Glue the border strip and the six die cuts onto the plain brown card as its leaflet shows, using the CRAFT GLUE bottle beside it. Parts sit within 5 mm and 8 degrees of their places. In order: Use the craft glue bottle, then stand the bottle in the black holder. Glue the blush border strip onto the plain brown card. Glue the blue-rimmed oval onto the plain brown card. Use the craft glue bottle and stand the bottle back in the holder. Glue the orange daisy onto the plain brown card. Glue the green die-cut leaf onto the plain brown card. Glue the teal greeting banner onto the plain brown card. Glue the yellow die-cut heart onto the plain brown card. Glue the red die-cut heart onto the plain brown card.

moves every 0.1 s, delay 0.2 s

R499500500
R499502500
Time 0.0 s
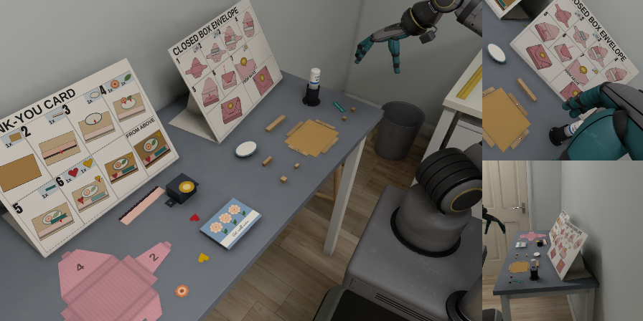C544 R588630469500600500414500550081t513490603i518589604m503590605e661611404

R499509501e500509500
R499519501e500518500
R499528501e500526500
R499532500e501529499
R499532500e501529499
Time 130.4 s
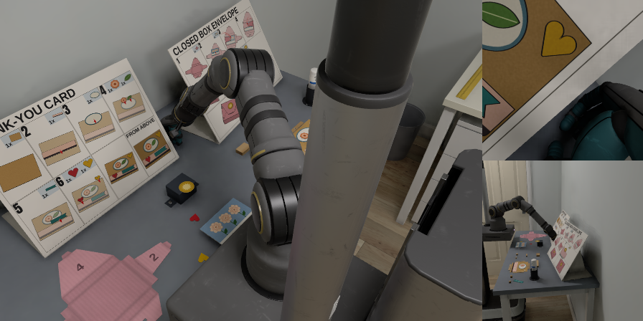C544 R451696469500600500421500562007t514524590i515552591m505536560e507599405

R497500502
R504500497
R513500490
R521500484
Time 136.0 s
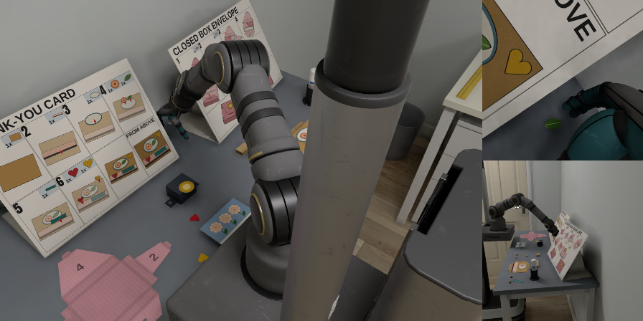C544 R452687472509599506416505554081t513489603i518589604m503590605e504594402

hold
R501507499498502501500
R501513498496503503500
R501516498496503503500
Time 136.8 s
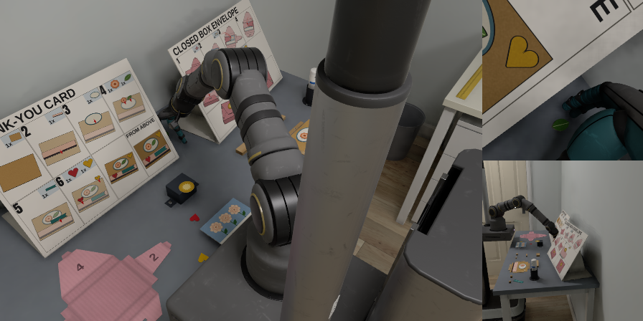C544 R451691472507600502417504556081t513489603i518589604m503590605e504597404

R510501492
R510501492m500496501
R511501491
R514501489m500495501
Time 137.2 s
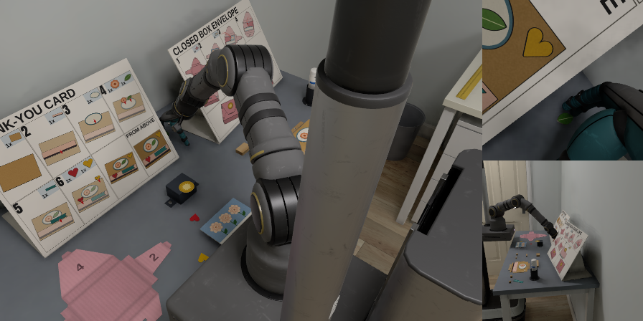C544 R454692470506600502417504556081t513489603i518589604m503592605e506596404

R518501486m501495501
R521501483m501495501
R523501481
R523501481m500496501
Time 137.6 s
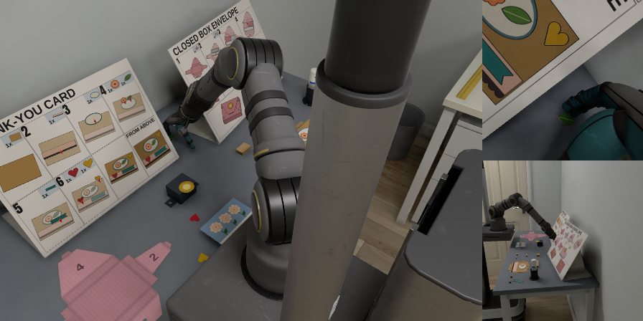C544 R459692466506600503417503556081t513489603i518589604m503591605e510593404

R523501481
R523501481
R523501481
R523502481
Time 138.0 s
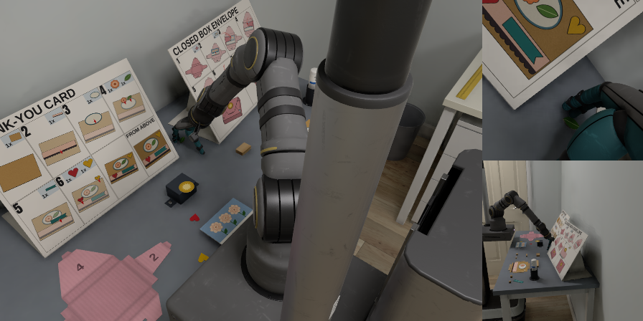C544 R466692461506600503417503556081t513489603i518589604m504589605e518589403

R523502481
R523502481
R523501481
R523501481
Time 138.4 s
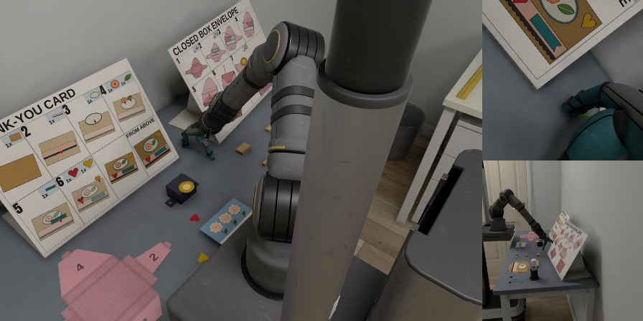C544 R474692455506600503417503556081t513489603i518589604m503590605e527586401

R523501481
R522502482
R519500484
R510493492499500500500
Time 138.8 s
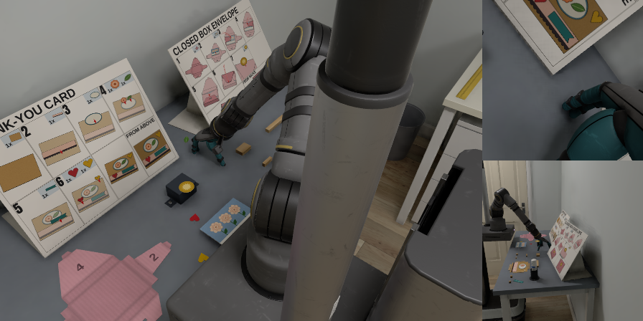C544 R482692449506600503417503556081t513489603i518589604m503589605e535584399

R500485500499500502500
R493479507498500504500m500501500
R490479509498500505500m500503499
R493485507498500504500
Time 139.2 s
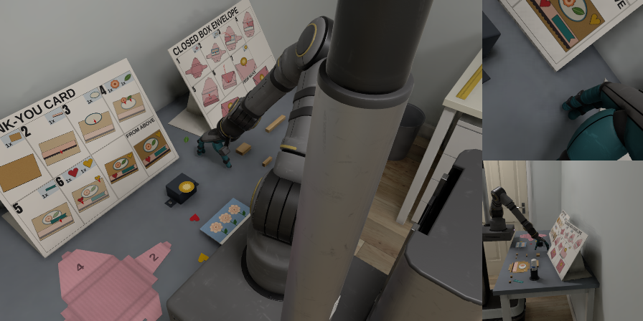C544 R485689446505600502417503556081t513489603i518589604m504587606e540582396

hold
hold
hold
hold
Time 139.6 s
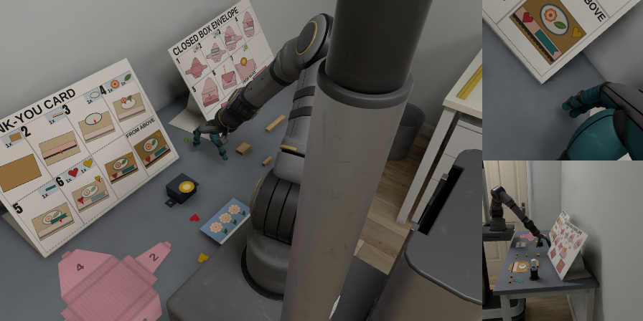C544 R482684448501600500417501556081t513489603i518589604m503590605e540580395

R490501507500506500500
R480503515499512499500
R470505524498519498500
R465506528498522498500
R466504527499522498500
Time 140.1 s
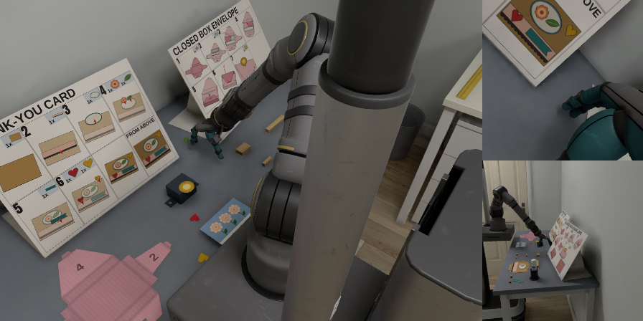C544 R479685451501600499422501563081t513489603i518589604m503590605e536580396

R470503523500519498500
R480500515500512499500
hold
hold
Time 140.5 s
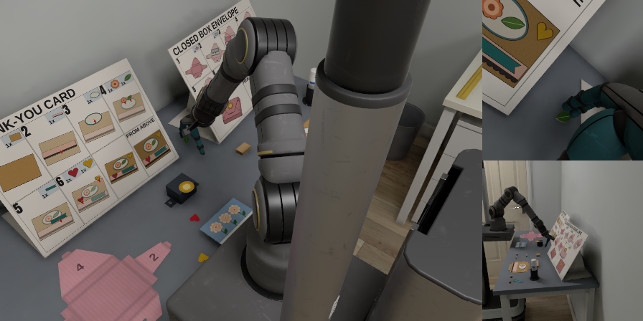C544 R468687459502600496439505579081t513489603i518589604m503590605e515581397

R500500501
hold
hold
R502507499499500502500
R503513498497500504500
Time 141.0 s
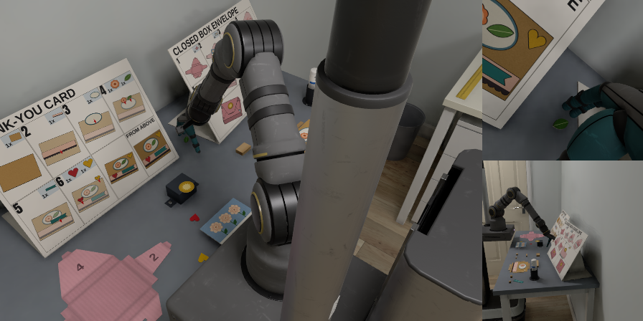C544 R466687460502600496442504581081t513489603i518589604m503590605e509581396

R503515499497501504500
R502511499
R503506497
R504503495
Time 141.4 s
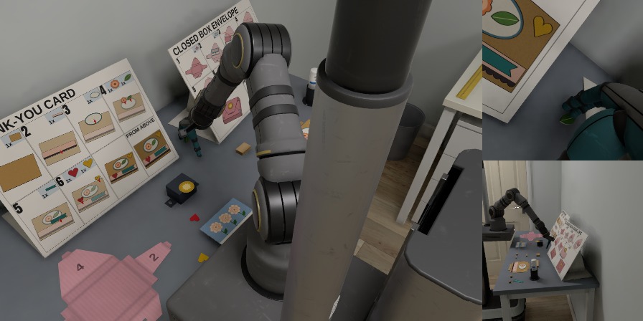C544 R467690460499600494442505581081t513489603i518589604m503590605e513584399

R506502493
R506502491
R508501489m500496501
R510501486m500495502
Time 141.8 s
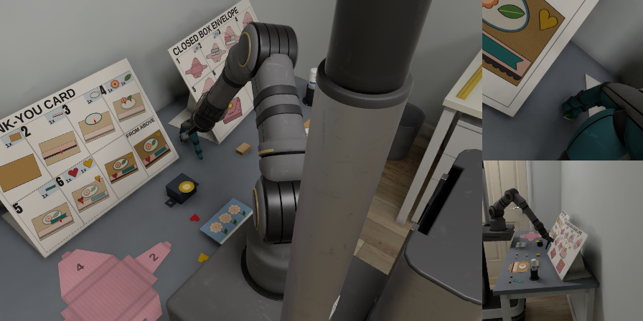C544 R468691458498600494442504581081t513489603i518589604m504593604e516584400

R512501485
R513501484m500496502
R512501484m500499500e521497498
R513501483e522497497
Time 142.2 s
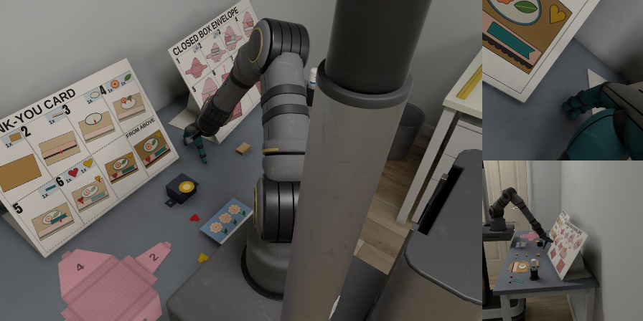C544 R471691454498600494442504581081t513489603i518589604m504590606e520583399

R513501483e521497497
R513501483e518497496
R512500484e517497495
R512500484e516497495
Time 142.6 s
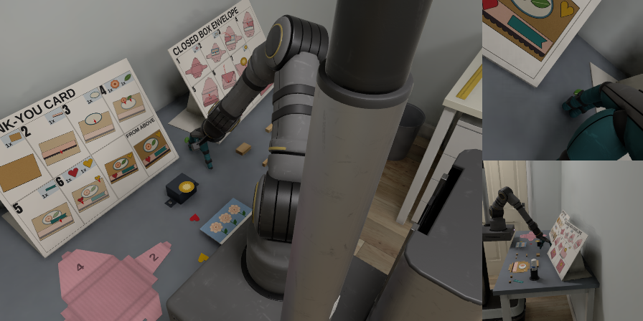C544 R476691449498600494442504581081t513489603i518589604m504590605e527582398

R512501484e515497495
R511499486500499500500m499498500
R507493491501497500500
R501485497502495500500
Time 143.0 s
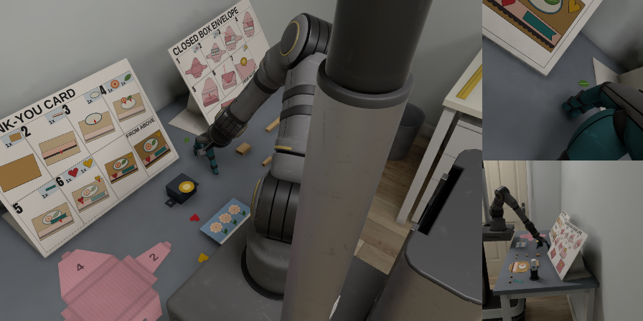C544 R480691443498600494442504581081t513489603i518589604m504590605e533581397

R496480501504492499500m500501500
R494480504505490498500
R495486503504491498500
R497493502
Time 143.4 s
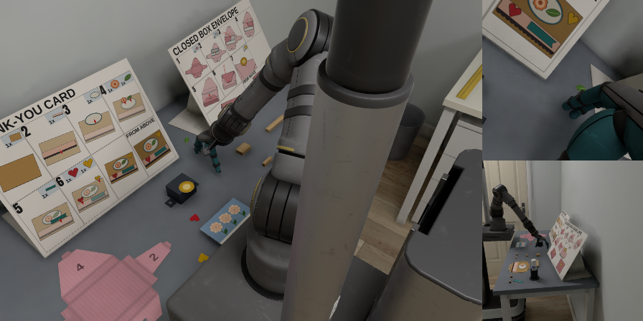C544 R481687442499600497437502578081t513489603i518589604m503588605e536578394

R499497501501498500500
hold
hold
hold
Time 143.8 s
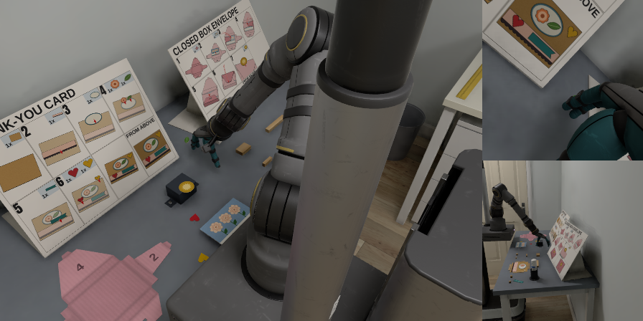C544 R480684443500600500432500574081t513489603i518589604m503589605e535576392

R493502510500500499500
R487503521500501498500
R479504533500501496500
R475504540501501495500
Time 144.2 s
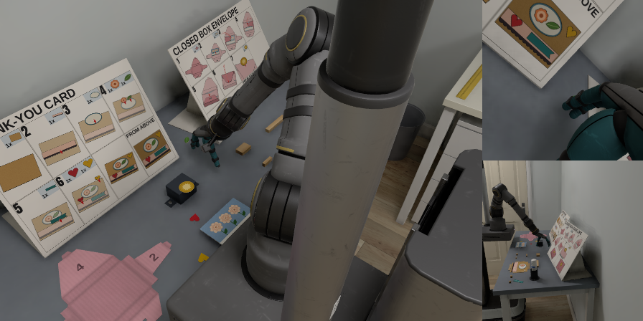C544 R479684444501600500432500574081t513489603i518589604m503589605e535576393

R473504542502501495500
R474505541502501495500
R481510533
R488515523
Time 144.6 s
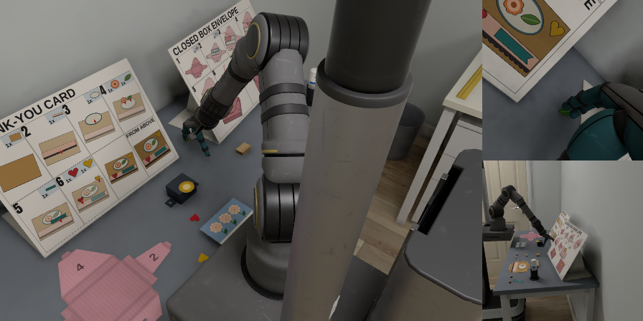C544 R471686457506600500433503574081t513489603i518589604m503589605e519579396

R495516513
R498514506
R499508502
hold
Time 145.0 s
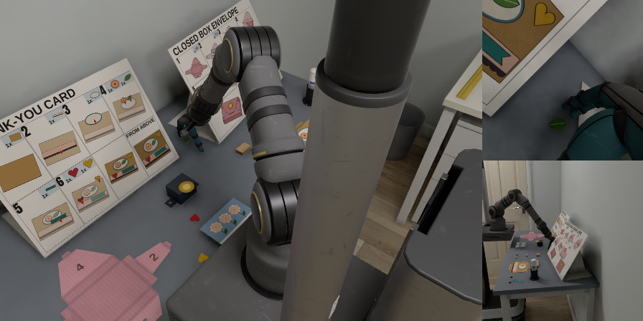C544 R467691465508600501434504575081t513489603i518589604m503589605e509585399

Rm501501500
Rm501502500
hold
hold
R502502497500500498500
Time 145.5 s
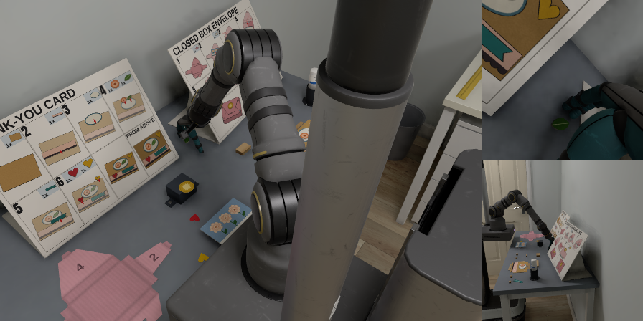C544 R466692465508600502434503575081t513489603i518589604m503588605e509587400

R504502494501500497500m500503500
R506501492
R507501492
R507501492m500498501
R507501492m500497501
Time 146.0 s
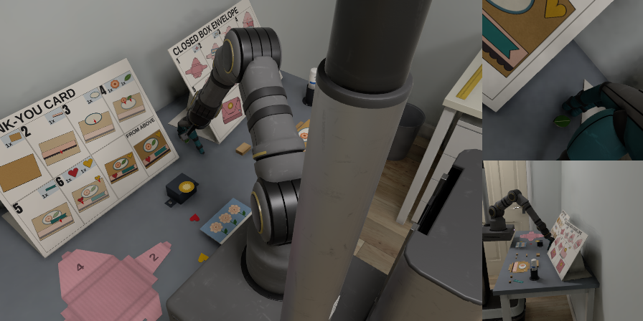C544 R467692464510599504434504575081t513489603i518589604m503593605e509586399

R508501490m501496501
R509501489m501495501
R510501488m501494501
R510501488
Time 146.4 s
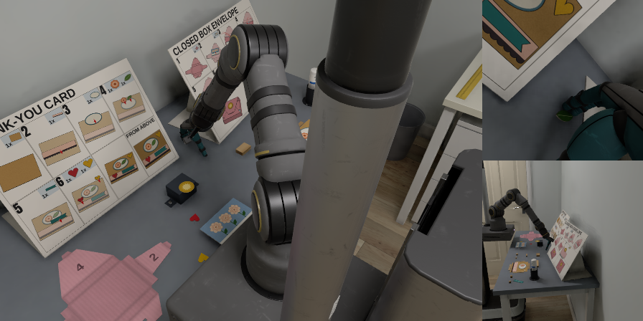C544 R470692461510599504434504575081t513489603i518589604m503593605e512584399

R510501488m500495501
R510501487
R510501487m500495501
R511501487
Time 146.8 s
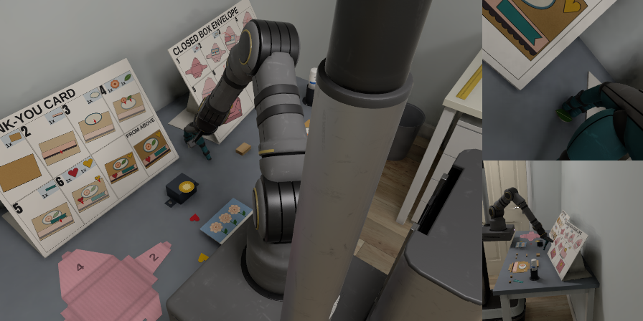C544 R473692457510599504434504575081t513489603i518589604m504591605e517583399

R510501487m500496501
R510501487
R510502487
R511502488m500497501
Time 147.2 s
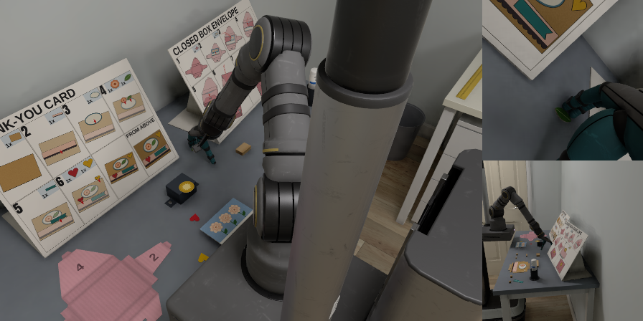C544 R476692453510599504434504575081t513489603i518589604m504589605e521581398

R511502488
R509500489
R505494494498498501500m500497500
R500486500498496503500
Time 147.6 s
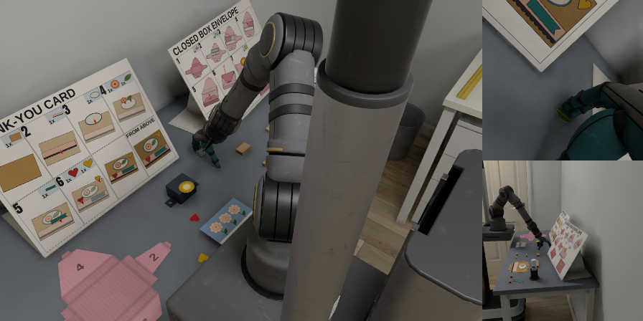C544 R480692449510599504434503575081t513489603i518589604m503590606e525580397

R497480506497493506500m500501500
R495478508497491509500
R497484506497493507500m500502500
Rm500502499
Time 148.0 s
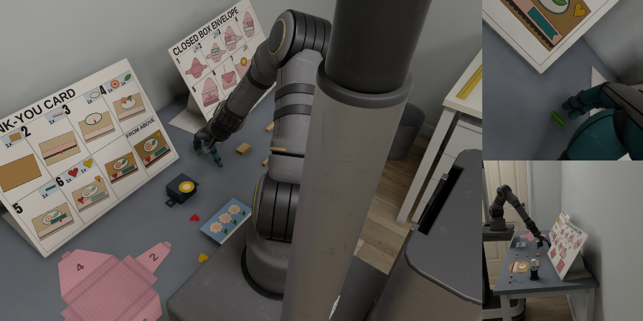C544 R480688448507600502431503572081t513489603i518589604m503587606e529578395

R499496502499498502500
hold
hold
hold
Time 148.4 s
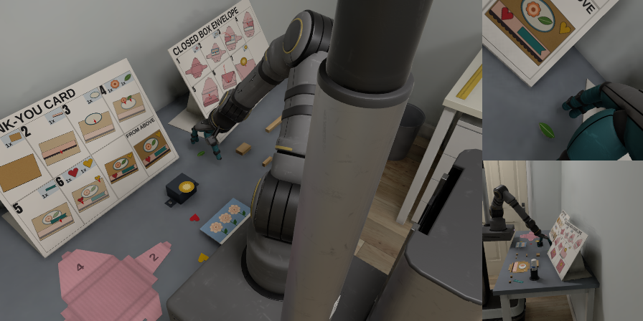C544 R479684450500600500426500568081t513489603i518589604m503590605e535579395

Rm500499500
Ri498500500m500487500
Ri497500500m500460488
Ri496500500m501454471
Ri497500500m502465461
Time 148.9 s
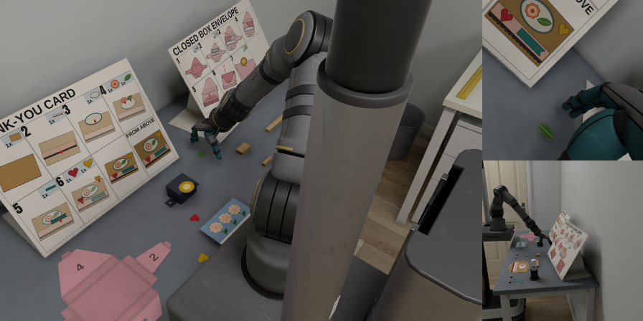C544 R479684450500600500426500567081t513489603i517589604m503586605e535579395

Rm502485470
R500500500
hold
hold
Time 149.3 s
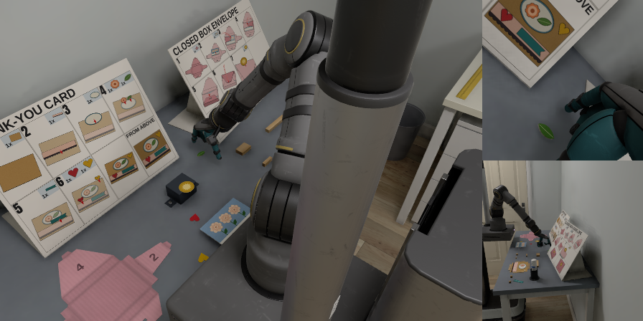C544 R479684450500600500426500567062t513489603i513589604m505538568e535579395

R496497508500499500500t500505501i500495501
R492497516t500509500i499490499
R490507519500498500500t500512495i500489495
R492519516t500513489i500488488
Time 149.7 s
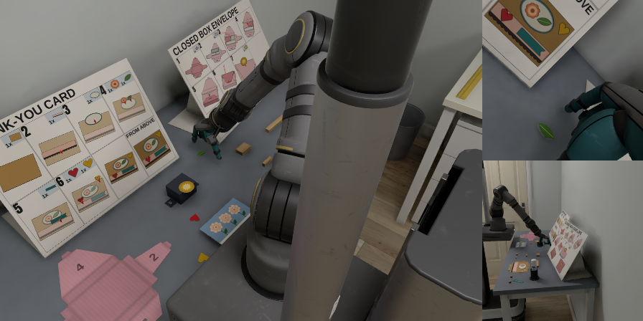C544 R479684450500600500426500567059t513490604i513588604m505537563e535579395

R495519510t500511487i500489488
R498512505t500511491i500490492
Rt501511496i501490498
Rt501510499i501490500
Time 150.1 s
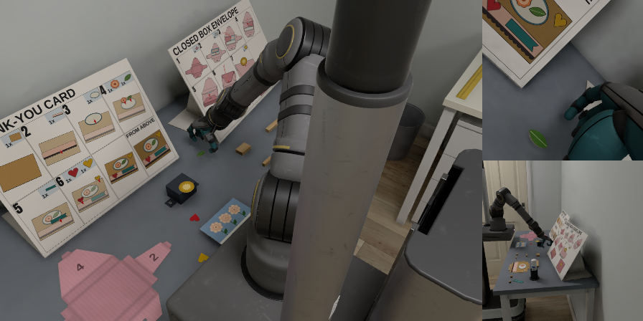C544 R476688456500600499425500566034t513507595i513570594m505537563e532584399

Rt501510500i501495500
Rt500499499i500500499m500500499
Ri500497500
Rt500501500i500495500
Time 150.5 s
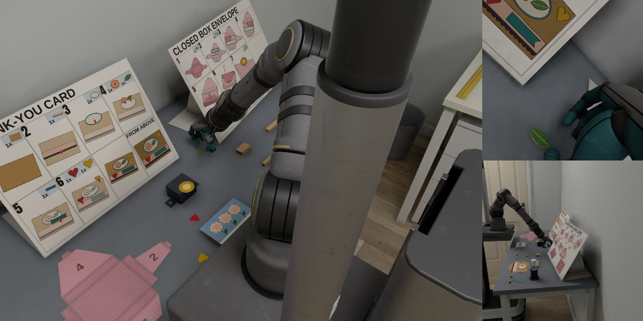C544 R476689456500600500425500566016t514519591i514559592m505537563e532585400

Rt500502500
Rt500504500
Rt500504500m500500501
R499501500t501504500
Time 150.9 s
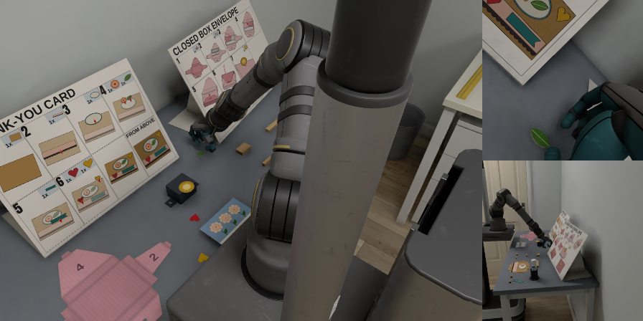C544 R476689456500600500425500566014t514519591i514555592m506537562e532585400

R497506500t500501499i500498499m499500500
R496510499t500499500i500501500
R494513498500499500500t500500499i500499500
R495513498t501504499i501496499m500500498
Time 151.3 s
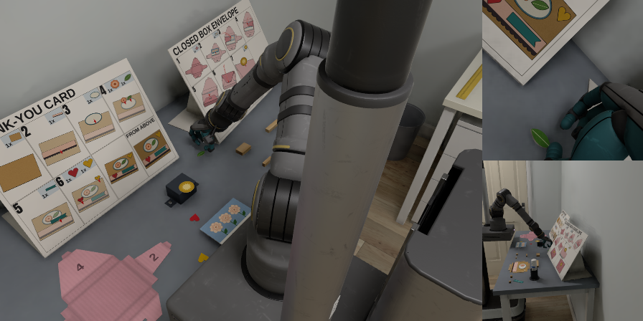C544 R476690456500600500425500566010t514523590i515554591m505537562e532585400

R496511499t501507498i501493497m501500497
R498509500t500500501i499502501m500500501
R499507500t500498501i499504501m500500502
R500505500
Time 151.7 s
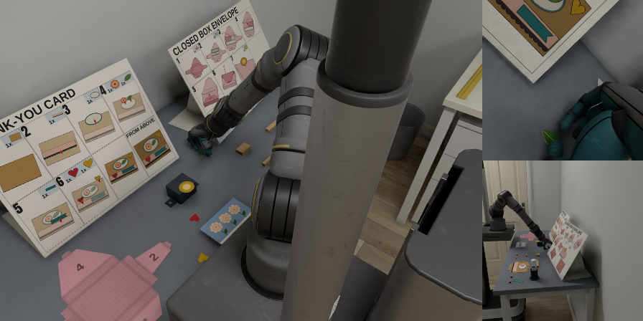C544 R474694456500600500424500565005t515526589i515551590m505537560e531588402

R500503500
hold
Ri500501501
R500501500t500504500i500497501
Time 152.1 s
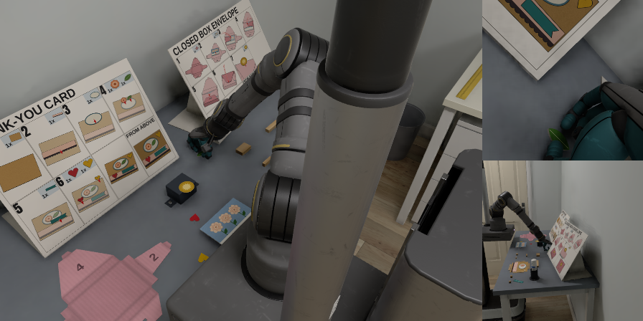C544 R474696456500600500424500565009t515524590i515554591m505537562e532590403

Ri500496501
hold
Rt500502500i501496500
Rt500502500i501496500
Rt500498500i500500501
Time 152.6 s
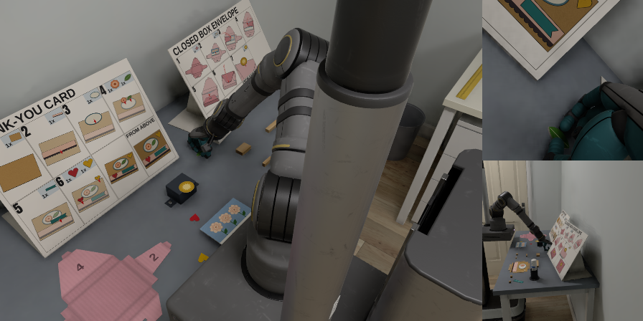C544 R474696456500600500424500565003t515528590i515551591m505536562e532590403

Rt500500499i500498499
Rt500501498i500497498m500500498
Rt500503499i500496499m500500497
Rt500504499
Ri501496499m500500497
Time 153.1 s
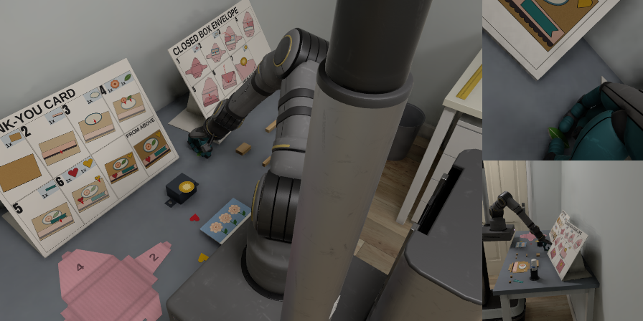C544 R474696456500600500424500565003t515527590i515550591m505537562e532590403

Rt501506498i501495498
Ri501494498m500500497
Rt501507497i501493497
hold
R500499500t501508496i501492496m500500498
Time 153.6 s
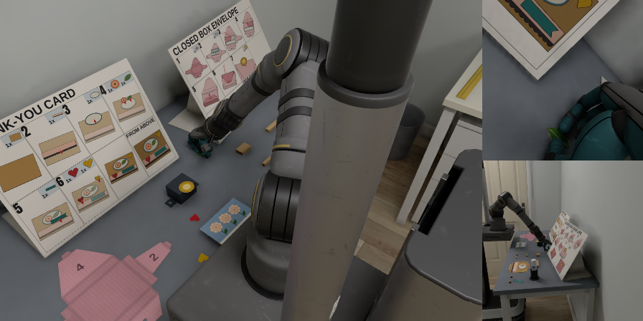C544 R474696456500600500424500565003t515527590i515549591m505537557e532590403

R500494500
R501484501
R501472502m500501498
R505457506t500505498i501495498
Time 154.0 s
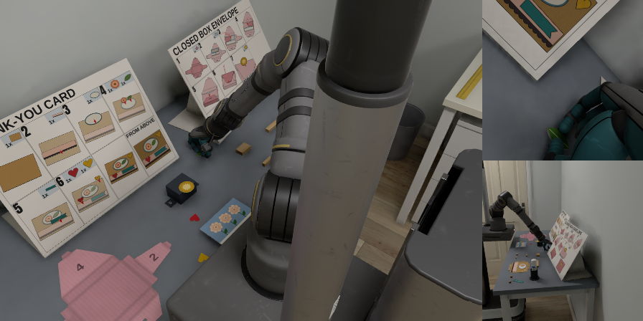C544 R474695456500600500424500565003t515527590i515549591m505537555e532590403

R508445511t500504499i501496499e491465475
R512436515
R513431518t501505498i501495498
R515431519t501506497i501495497
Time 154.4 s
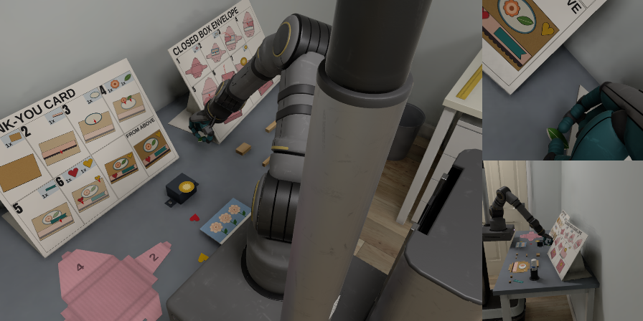C544 R476680458500600500424500565004t515527591i515549592m505538553e531581398

R515434519t501507496i501494496
R514445517t501508496i501493496
R511457514
R508473510
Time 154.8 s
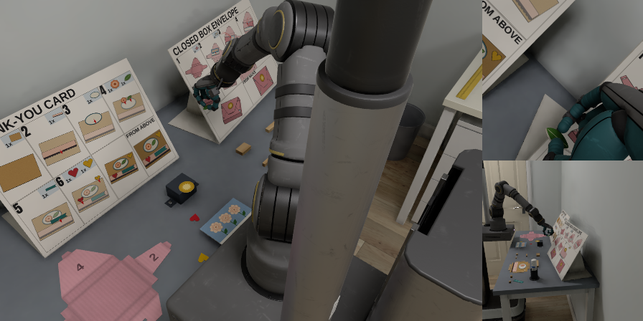C544 R481658464500600500424500565003t515527590i516549592m505538553e528571388

Rt500505497i501495497
R501495502t500504498i501496498
hold
Rm500500501
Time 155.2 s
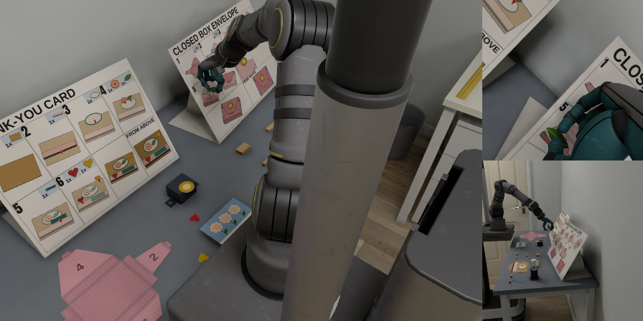C544 R483649467500600500424500565004t515527590i515549592m505538553e527569385

hold
B500499500
B498494500
B495487500
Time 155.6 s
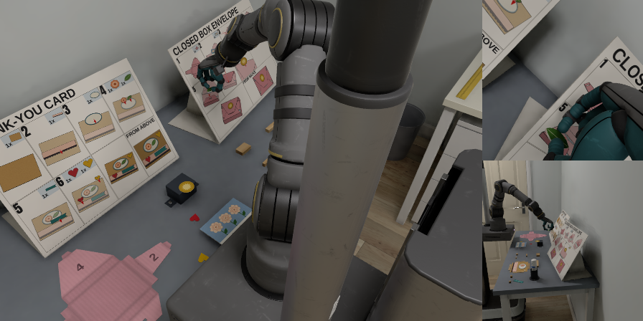C544 R483648467500600500424500565004t515527590i516549592m505538554e527569385

B492478500
B489470500
B486463500
B484456500
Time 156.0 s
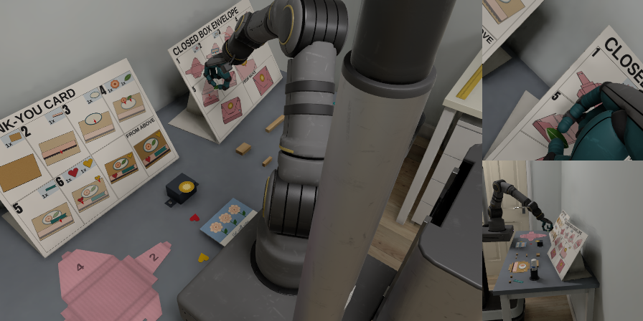C544 R489648471500600500424500565004t515527590i516549592m505538554e532569388

B482450500
B479445500
B478440500
B477436500
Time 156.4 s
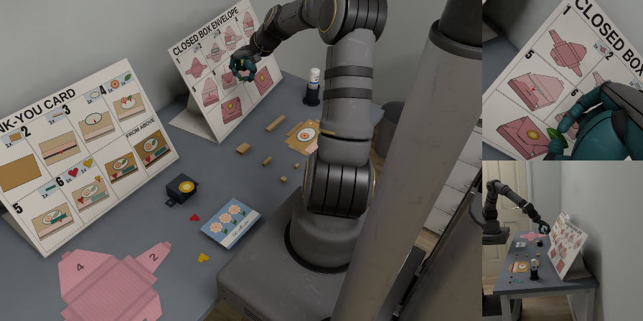C544 R507649482500600500424500565004t515527590i516549592m505538554e548569398

B476434500
B475433500
B475432500
B475432500
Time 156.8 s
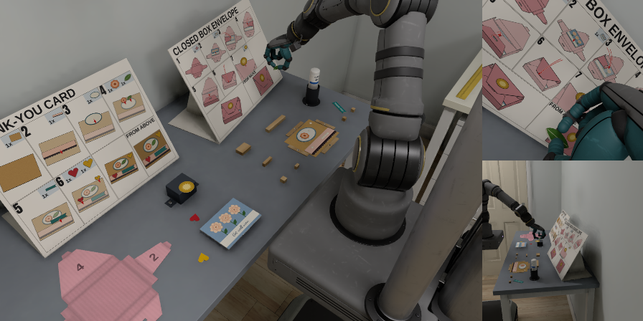C544 R531649498500600500424500565004t515527590i516549592m505538554e572569414

B475434500
B476436500
B478440500
B480444500
